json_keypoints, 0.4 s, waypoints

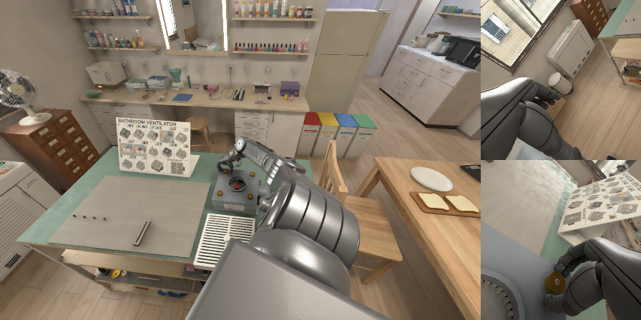R 453 -609 104, 0 0 -100, 99 15 0, 33, tips 13 16 104, 19 62 105, 5 62 105, -8 34 55, -18 33 50. L 385 414 420, 0 0 -100, -100 0 0, 81, tips 13 10 103, 18 -89 104, 3 -90 105, -11 -90 102, -24 -88 86. Base. Head -62 42. Camera 92 -75 756, 34 -66 -67, -89 -46 0
{"right": {"points": [452.6, -609.4, 223.7, 426.7, -613.4, 103.6, 479.1, -605.3, 103.7], "thumb": [12.7, 16.5, 104.3], "index": [19.4, 62.4, 105.1], "middle": [5.1, 61.7, 105.0], "ring": [-8.4, 34.1, 55.4], "little": [-18.2, 33.0, 49.6]}, "left": {"points": [385.4, 414.2, 540.4, 334.8, 414.2, 420.5, 435.4, 414.1, 420.3], "thumb": [12.6, 10.4, 103.3], "index": [17.7, -89.0, 104.2], "middle": [3.3, -89.5, 105.2], "ring": [-10.6, -90.1, 102.1], "little": [-23.7, -87.9, 85.7]}, "base": [0.0, 0.0, 0.000], "head": [-1.089, 0.732]}

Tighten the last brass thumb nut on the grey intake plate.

{"right": {"points": [451.8, -608.6, 223.6, 426.2, -613.4, 103.5, 478.1, -604.3, 103.6], "thumb": [13.1, 17.1, 104.4], "index": [19.4, 61.4, 105.1], "middle": [5.3, 61.2, 105.0], "ring": [-8.5, 34.1, 55.6], "little": [-18.3, 33.1, 49.1]}, "left": {"points": [383.9, 414.4, 540.8, 333.5, 414.4, 420.8, 434.1, 414.3, 420.7]}, "base": [-0.2, -0.1, -0.001], "head": [-1.087, 0.732]}
